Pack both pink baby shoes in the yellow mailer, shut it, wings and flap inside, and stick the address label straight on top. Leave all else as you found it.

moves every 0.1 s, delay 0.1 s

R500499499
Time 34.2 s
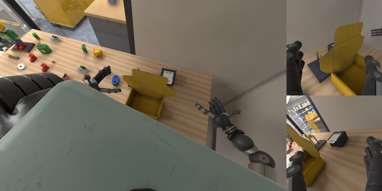C565 R591650311459517590587538532126t500425645i523574647m500574647r477574647e587621181 L456633341587512549548506413127t500576645i523426647m500426647r477426647e407614233

R494499489
R485500472 L500499499
R479499462
R478499458
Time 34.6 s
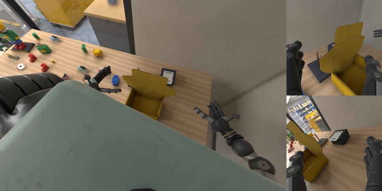C565 R587650303459518589587538532126t500425645i523574647m500574647r477574647e584620176 L456633341587512549548506413127t500576645i523426647m500426647r477426647e407614233

R478499459
R479500461
R484500471
R493500487
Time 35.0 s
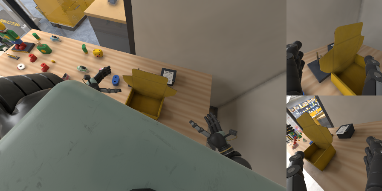C565 R577650285459518590587538532126t500425645i523574647m500574647r477574647e573611158 L457633341587512549548506413127t500576645i523426647m500426647r477426647e408614234

hold
hold
hold
hold
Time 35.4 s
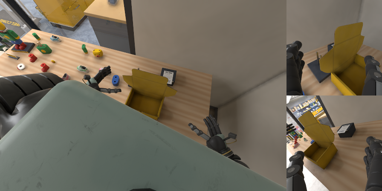C565 R577650285459517590587538532126t500425645i523574647m500574647r477574647e572611158 L456633341587512549548506413127t500576645i523426647m500426647r477426647e407614233

B500502501
B500508505
B499517509
L497501502 B499525514
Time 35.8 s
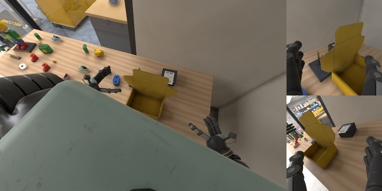C565 R576650285459517590586538532126t500425645i523574647m500574647r477574647e571611159 L456633341587512549548507413127t500576645i523426647m500426647r477426647e406614234

B499533518
B499541523
B498548526
B497552529
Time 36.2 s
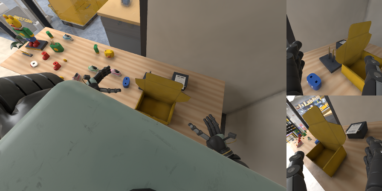C565 R576650285459517590587538532126t500425645i523574647m500574647r477574647e573611156 L456633341587512549548506413127t500576645i523426647m500426647r477426647e409614234

B497558533
B497562535
B496565537
B496568538
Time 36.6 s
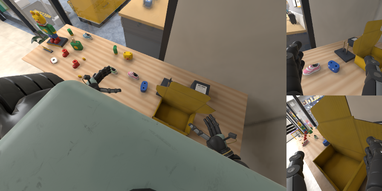C565 R577650285459517590587538532126t500425645i523574647m500574647r477574647e574611155 L456633341587512549548506413127t500576645i523426647m500426647r477426647e410614233

B496570539
B496570539
B496569539
B497568538
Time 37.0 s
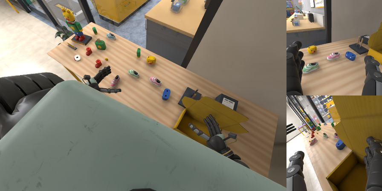C565 R577650285459517589587538532126t500425645i523574647m500574647r477574647e572611158 L456633341587512549548506413127t500576645i523426647m500426647r477426647e407614233

B497564536
B497561535
B497556532
B497551528
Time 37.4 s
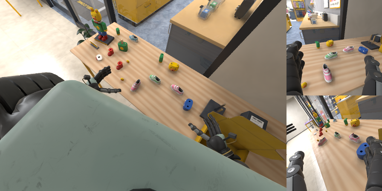C565 R577650285459518589587538532126t500425645i523574647m500574647r477574647e575611155 L457633341587512548548506413127t500576645i523426647m500426647r477426647e411614233

B498545525
B499539522
B499531518
R502500499 B499524513
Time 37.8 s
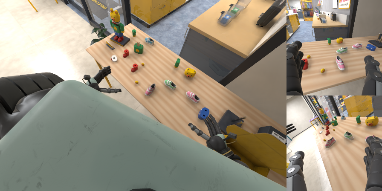C565 R577650285459518590587538532126t500425645i523574647m500574647r477574647e575611156 L457633341587512548548506413127t500576645i523426647m500426647r477426647e410614233

B499516509
B500508504
hold
hold
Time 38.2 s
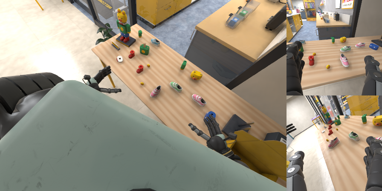C565 R578650285459517590587538532126t500425645i523574647m500574647r477574647e574611158 L457633341587512548548506413127t500576645i523426647m500426647r477426647e409614233

hold
hold
hold
R489484516506495491500t500502500i500498500m500498500r500498500 L509501515509509508500t500497500i500503500m500503500r500503500
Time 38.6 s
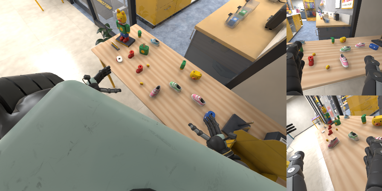C565 R577650285459517590587538532126t500425645i523574647m500574647r477574647e572611158 L456633341587512549548506413127t500576645i523426647m500426647r477426647e407614233

R480470531511489482500t500506500i500494500m500494500r500494500 L520503529519517515500t500494500i500506500m500506500r500506500
R477467536513487479500t500509500i500491500m500491500r500491500 L524505534522520518500t500491500i500509500m500509500r500509500
R477469534514487479500t500510500i500490500m500490500r500490500 L524506532522520519500t500490500i500510500m500510500r500510500
R477472530514486479500t500510500i500490500m500490500r500490500 L524505527522520518500t500490500i500511500m500511500r500511500
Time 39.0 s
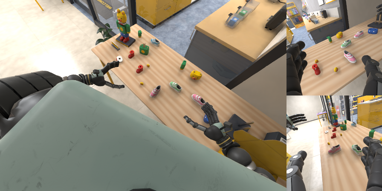C565 R567636298448515584585504552114t500433645i523565647m500565647r477565647e581615167 L466635353593523528516543411115t500567645i523435647m500435647r477435647e395614259

R478475527514486478500t500508500i500489500m500489500r500489500 L524506523522520518500t500492500i500511500m500511500r500511500
R480479524515487478500t500507499i500489499m500489499r500489499 L524507519522519518500t500493500i500511500m500511500r500511500
R480482522515487477500t500506499i500489499m500489499r500489499 L524508517522519518500t500494500i500511500m500511500r500511500
R481485521515486477500t500506500i500489500m500489500r500489500 L524510514523520519500t500494500i500511500m500511500r500511500
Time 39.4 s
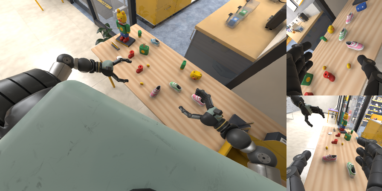C565 R557627310437517575567464565093t500442645i523552646m500552646r477552646e593618182 L477639363590542511476569432093t500559646i523448647m500448647r477448647e389608285

R484489519515486477500t500507499i500495500m500495500r500495500 L523511512522520519500t500493500i500504500m500504500r500504500
R487493516516485476500t500508499i500495500m500495500r500495500 L524512509523520518500t500492499i500505500m500505500r500505500
R489497514516485476500t500509500 L524513506523520518500t500491499
R492502512516485476500t500501500i500497500m500497500r500497500 L524514502522520518500t500499500i500502500m500502500r500502500
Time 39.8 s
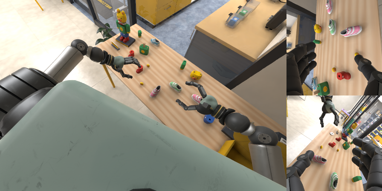C565 R551624317429524567538434564080t500448645i523546646m500546646r477546646e601618193 L486645367579561504444575465081t500552645i523454647m500454647r477454647e390603300

R495505511516485476500t500510500i500492500m500492500r500492500 L525515500522520519500t500490500i500508499m500508499r500508499
R499509510515485476500t500501500i500499500m500499500r500499500 L525517497522520518500t500499500i500501500m500501500r500501500e523504525
R503513509515484476500t500504500i500501500m500501500r500501500 L524518494522520518500t500496500
R507517508516483475500 L524520490522520518500
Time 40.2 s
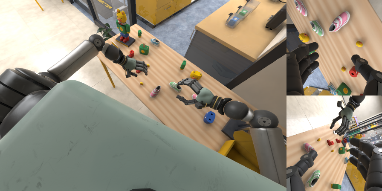C565 R549628322426536556496413549070t500453645i523541646m500541646r477541646e608616207 L497653367560580506420560510071t500547645i523459646m500459646r477459646e397601313

R511520507515483475500 L525521488523520518500i500498500m500498500r500498500
R516522505514484476500 L524522486522519518500
R520524505514483476500 L524524484522519517500
R525528505514482475500 L524526480521518516500
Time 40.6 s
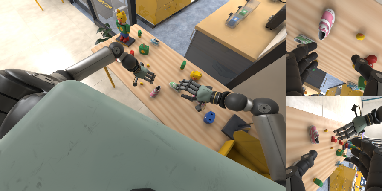C565 R556639326429553547449416519072t500454645i523544646m500544646r477544646e616609219 L508664362538590522419521554073t500547645i523456647m500456647r477456647e411608320

R530530505514481474500 L523528477518516514500
R534531504513481475500 L522528476510509508500
R539533504512481475500 L520528475504503503500
R543534504511481475500 L511517485
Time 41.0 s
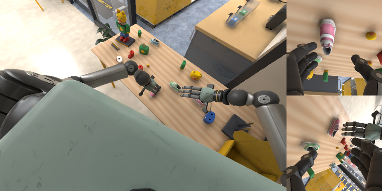C565 R571654328441570540420442484072t500454645i523544646m500544646r477544646e621603226 L518677352529590532426500568073t500546645i523456647m500456647r477456647e419615316

R547534503510481475500 L503505495
R552534502509481474500
R556533502508481474500
R560533501507480474500
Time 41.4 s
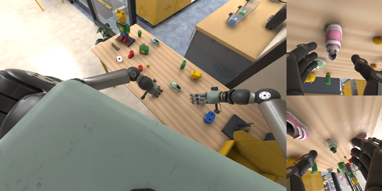C565 R591668329456582536414473458072t500454645i523544646m500544646r477544646e623598230 L519679351530590532426500568073t500546645i523456647m500456647r477456647e419615315

R558531499506481476500
R537518499503489485500 L499499499
R512505499501497494500
hold
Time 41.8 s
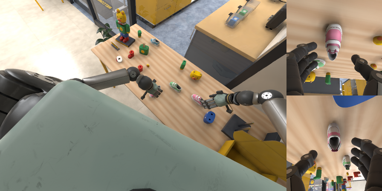C565 R611679330472590534421499439072t500454645i523544646m500544646r477544646e625594233 L519679351530590532426500568073t500546645i523456647m500456647r477456647e419615315

hold
R498499499500500500500
hold
R497503501t500503500i500496500m500496500r500496500 L503504502t500497500i500503500m500503500r500503500
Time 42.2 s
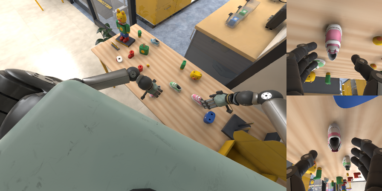C565 R611679329473590534421500439072t500454645i523544646m500544646r477544646e625594233 L519679351530590532426500568073t500546645i523456647m500456647r477456647e419615316

R494511504500502500500t500507500i500493500m500493500r500493500 L508511506500499500500t500494500i500507500m500507500r500507500
R493519507500503500500t500510500i500490500m500490500r500490500 L512518509t500490500i500510500m500510500r500510500
R492523508500503500500t500512500i500488500m500488500r500488500 L513523510t500489500i500512500m500512500r500512500
R492522509t500512500i500488500m500488500r500488500 L510523509t500488500i500512500m500512500r500512500
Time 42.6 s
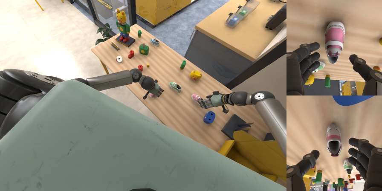C565 R609685332474590535419500441059t500460645i523537646m500537646r477537646e623597236 L523685354529590532426500567060t500541645i523463647m500463647r477463647e422616316

R493519507t500512500i500488500m500488500r500488500 L507519507t500488500i500512500m500512500r500512500
R495515505t500512500i500488500m500488500r500488500 L504515505t500488500i500512500m500512500r500512500
R496509503t500512500i500488500m500488500r500488500 L502509503t500487500i500512500m500512500r500512500
R498505501t500510500i500493500m500499500r500493500 L501505502t500487500i500499500m500507500r500507500
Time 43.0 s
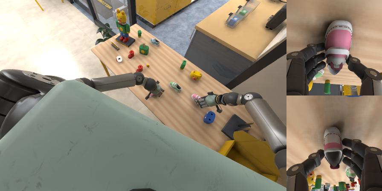C565 R607693335474590535419500442035t500472645i523523647m500525647r477523647e619600240 L526693357529590532426500567035t500528646i523475647m500477647r477477647e427617317

Rt500504498i500500499m500498499r500501499 Lt500500499m500501500r500506500
R498503501t500509496i500499498m500496498r500500498 Lt500495498i500504499m500503499r500501499
Rt500512495i500497498m500493498r500497498 Lt500491496i500509498m500507497r500503498
Ri500496499 Lt500485495i500510498m500508497r500505498
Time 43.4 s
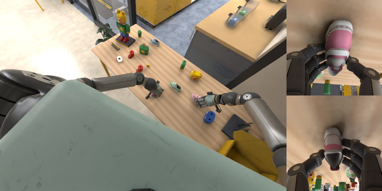C565 R607694336475590535419500442032t500474645i523522646m500524646r477522646e618601242 L527693358530590532426500567031t500527646i523476646m500479647r477482647e428617318

Rt500512497i500494499m500492498r500494499 Lt500485495m500508497
Rt500511497 Lm500508498
Lr500505499
Rr500496499
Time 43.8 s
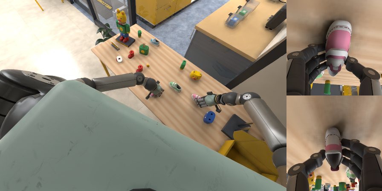C565 R607694336474590535419500442029t500476644i523521646m500523646r477520646e618601242 L527693358530590532426501567026t500523644i523477646m500480646r477483646e428617318

hold
hold
hold
R499497499 L498498500
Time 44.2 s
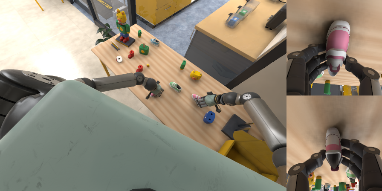C565 R607694336474590535419500442027t500477644i523520646m500522646r477520645e618601242 L527693358530590532426501567024t500522644i523478646m500481646r477483646e428617318

R499492499 L498493500
R499483499t500510497i500495499m500493499r500496499 L499483499t500490497i500507499m500508498r500506498
R499472499 L499473499
R500464499 L499465499
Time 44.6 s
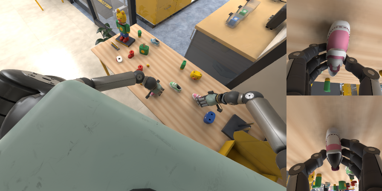C566 R606687335475590535419500442027t500478644i523520646m500522646r477519645e620599239 L527687357530590532426500567023t500522644i523479646m500482646r477484646e427617317

R500458499t500510497i500494498m500492498r500496499 L500458499
R499456499 L501456499
R499458499 L501458500
R500468500 L500467501
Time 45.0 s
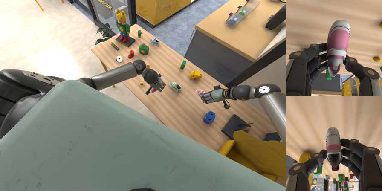C565 R607669335475590536419500442026t500478644i523520646m500522646r477519645e625593237 L527669357530590533426500567023t500522644i523480646m500482646r477484646e431618318

R499486499 L499485500
hold
hold
hold
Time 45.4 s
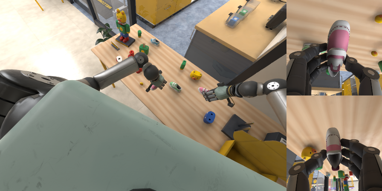C565 R606665335474590535419500442026t500478644i523520646m500522646r477519645e626591237 L527665357529590533426500567023t500522644i523480646m500482646r477484646e433618319

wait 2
R499499498 L499498498
hold
R499498499 L499499499
Ri500494499m500491498
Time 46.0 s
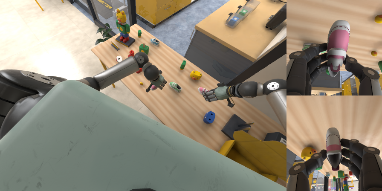C565 R606665335474590535419500442026t500478644i523520646m500521646r477519645e626591236 L527665357529590533426500567023t500522644i523480646m500482646r477484646e434618319

hold
R494501488500504500500 L481501498500498500500
R485503467500511500500 L449505496500495500500
R477503452501516500500 L430507493500493500500
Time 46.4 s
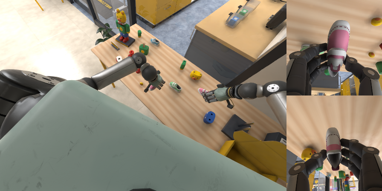C566 R603666328477590537415499448025t500478644i523519646m500521647r477518645e626593228 L516666356528590533423500564023t500522644i523480646m500482646r477484646e423617315

R475502447501517499500 L432507492500492500500
R476504449500517500500 L445508493500492500500
R477506451500517501500 L457509494500492500500
R479506452500515500500 L470509494500492500500
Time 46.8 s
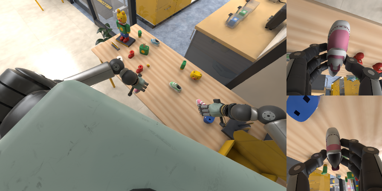C565 R594668307488590542404500472025t500478644i523519646m500521647r477518645e629592207 L492670354524590537416500555023t500522644i523480646m500482646r477484646e401608309

R478506450500512500500 L479509493500492500500
R482503460500508500500 L490508492500493500500
R491500481 L500508491500494500500
L505507493
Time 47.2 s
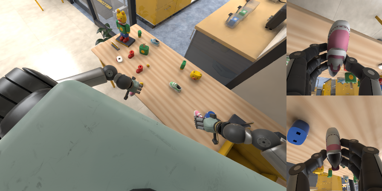C565 R588670292494590543401500485025t500478644i523519646m500521647r477518645e629588196 L487673352520590539411500546023t500522644i523480646m500482646r477484646e395606305

hold
R500500500
hold
hold
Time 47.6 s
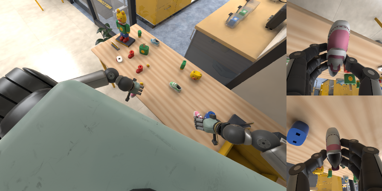C565 R587670291493590543401500485025t500478644i523519646m500521647r477518645e628588195 L488675350519590539410500544023t500522644i523480646m500482646r477484646e396608304

hold
hold
R500495500e499497500 L500494500e501497499
R500486500m500491497r500498500e499489499 L500486500e501489499
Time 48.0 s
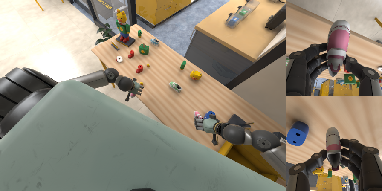C565 R587670291493590543401500484025t500478644i523519646m500521647r477518645e629588195 L488675351520590539411500545023t500522644i523480646m500482646r477484646e396608304

R499479499e500481500 L499479499e501482500
R499476499e500479501 L499477498e501480500
R500478499e500480500 L499479499e501480500
R500485499e499484500 L500485500e501483500
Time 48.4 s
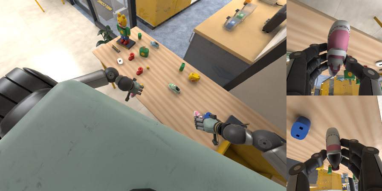C565 R587669292493590543401500485025t500478644i523519646m500521647r477519646e629589195 L488674350520590539411500545023t500522644i523480646m500482646r477484646e396609304

R500493500 L500493500e500491500
Lt500491498i500506498m500508497r500504499
R499499499 L499499498
hold
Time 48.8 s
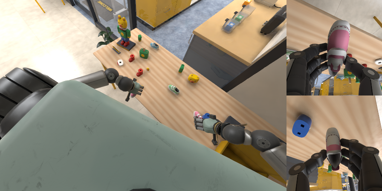C565 R587670292493590543401500484025t500478644i523519646m500521647r477519646e628589195 L488675351520590539410500545023t500523644i523480646m500482646r477484646e396608303

L499499499t500489497i500506498r500505498
B500499500
B499495497
B497486491
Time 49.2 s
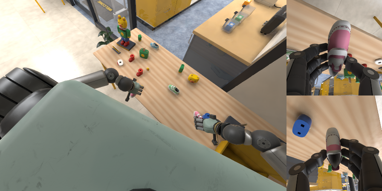C565 R588670291494590543401500484025t500478644i523519646m500521647r477519646e629589195 L488675350520590539411500545023t500523645i523480646m500483646r477485645e396608303

B494476484
B491466478
B489457472
B487450468
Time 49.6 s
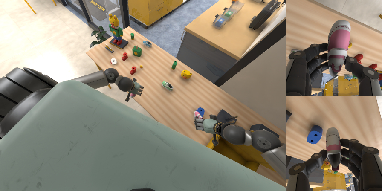C566 R588670291494590543401501485025t500478644i523519646m500521647r477519646e628588196 L489675350520590539411501545023t500523645i523480646m500483646r477485645e395608303

B485445464
Rt500509498i500494498m500490496 B484440460
B483439460
B482435458
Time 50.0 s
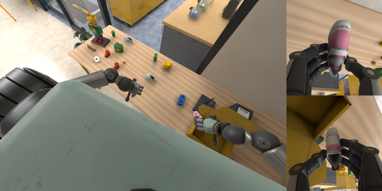C565 R587670291493590543401500484025t500477644i523519646m500520646r477518646e628589194 L488675350520590539410500545023t500523645i523480646m500483646r477485645e396608303

B482435457
B483437458
B484440460
B485445464
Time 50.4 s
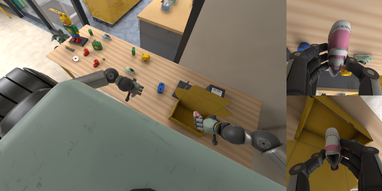C565 R587670292493590543401500484025t500477645i523519646m500520646r477518646e627589195 L487675351519590539410500545023t500523645i523480646m500483646r477485645e395608304

B487450467
B489458472
B491465476
B493475483
